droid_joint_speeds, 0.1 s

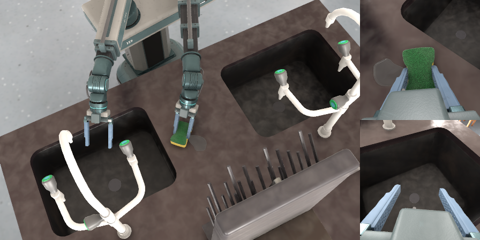R joints 40 4 11 0 -43 0, 501 -550 58, 56 -47 -68, -65 -76 0, 80. L joints -32 92 101 14 -59 -26, 632 -249 22, 33 -45 -83, -81 -59 0, 45. Torso joints 581. Camera 1184 -537 1438, -38 20 -90, 54 84 -5

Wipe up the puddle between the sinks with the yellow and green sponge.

[0.00, 0.000, 0.000, 0.00, 0.00, 0.00, 0.00, 0.00, 0.000, 0.000, 0.00, 0.00, 0.00, 0.45, 0.000]
